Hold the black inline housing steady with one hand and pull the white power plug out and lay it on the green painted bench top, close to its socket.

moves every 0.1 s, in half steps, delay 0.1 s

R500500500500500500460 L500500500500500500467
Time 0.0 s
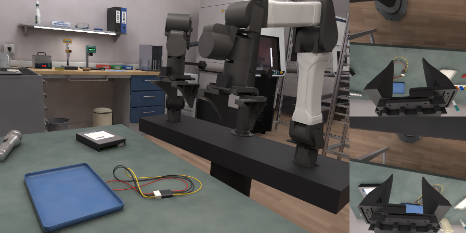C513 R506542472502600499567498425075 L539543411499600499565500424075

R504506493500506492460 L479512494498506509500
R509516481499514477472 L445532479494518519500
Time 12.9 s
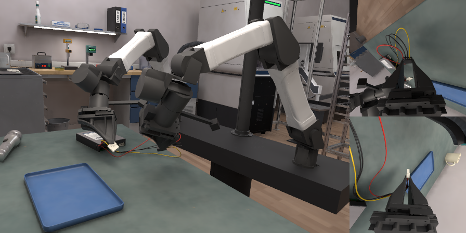C513 R459565425513572432497432427007 L493565426463582543511550414022

R539500411475522518500 L480494375430480531500
R543504415476520514500 L482488375432478530500
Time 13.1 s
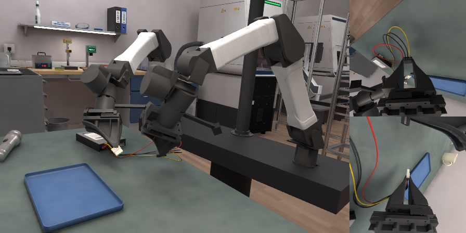C513 R463565419507570429499429430007 L492567419458585531512539409022

R549512420479518511500 L482480372435478529500
R552520420482516508500 L485476372435478529500
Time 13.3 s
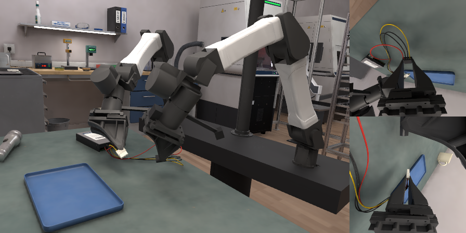C513 R467564413503566425499425433007 L493568413453587517515527405022

R551532419483512506500 L495480376442480528500
R546548420489510503500 L507496387451482523500
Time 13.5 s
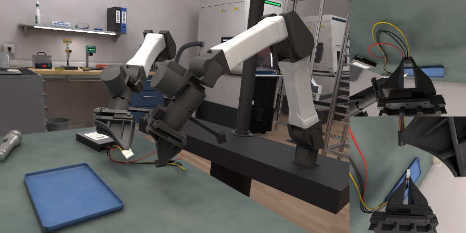C513 R472563408500562422500422438007 L493569406449586504518516403022

R534554428 L512538408469488513500
R522544435493508502500 L511578429485494502500
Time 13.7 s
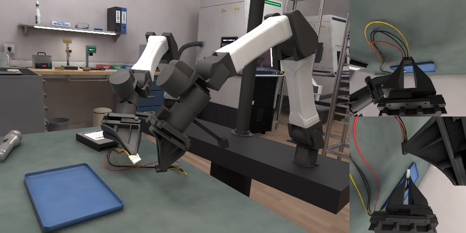C513 R477566404499561420500420439007 L494570399446584493522506403022

R512528449 L511584447493498499500
R507516460 L508584461497500494500
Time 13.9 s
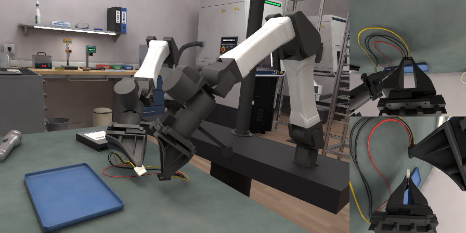C513 R480571400499561421499421439007 L496573394445583488525502403022

R503510470 L512570478
R500508476493504502500
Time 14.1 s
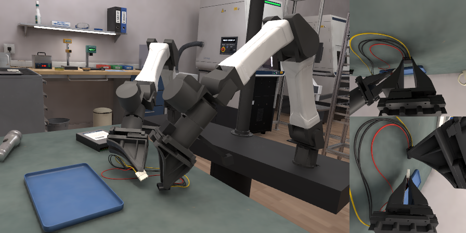C513 R481572398498560420499420440007 L496578390446583487526502403022

L507534490
hold
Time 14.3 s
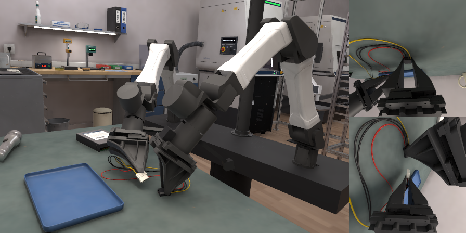C513 R481572397498560420499420440007 L496579390446583487526502403022

hold
R501526493500502500500 L506532497
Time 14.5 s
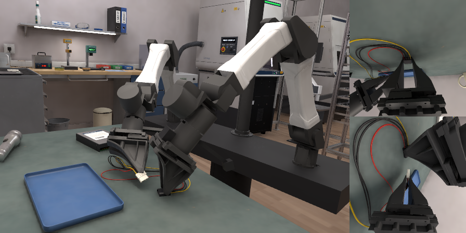C513 R481572397498559420499419441007 L496579390446583487526501403022

R504546501503502500500 L504530501501502496500
R504554504506504500500
R504556504506504500527 L504530501501502496520
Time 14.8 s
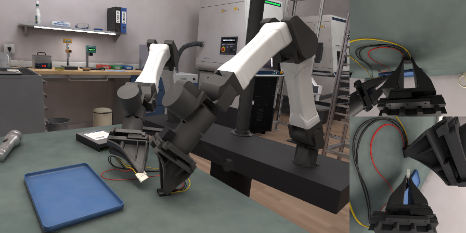C513 R481572397498559419499419441007 L495579390446583487526501403022

R505554507 L504530501
R506548505
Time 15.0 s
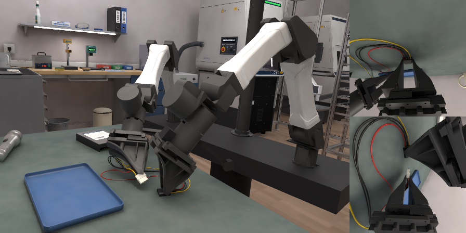C513 R481573397497559419499419441018 L495579390446583487526502403033

hold
hold
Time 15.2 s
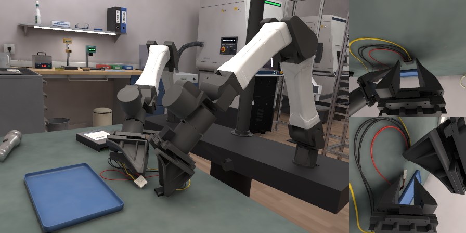C513 R481574397497559420499420441034 L495579391445583488525503403042

R504538501503502500500 L513532495500500492500
R504530501500502500500 L518526498501500490500
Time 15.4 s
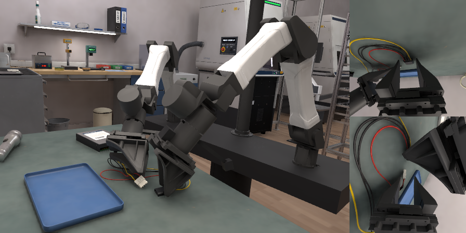C513 R481574397497559419499419441034 L495579391445583488525503403042

R513508512497502500500 L521490498500500492500
R524484530497502500500 L525446499
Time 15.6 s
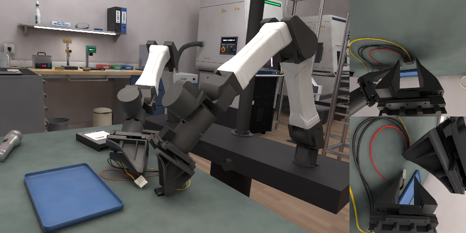C513 R481574397497559419499419441034 L495579391446583488525503403042

R538466565500502500500 L533406503500502494500
R545432590503502500500 L543370507500502497500
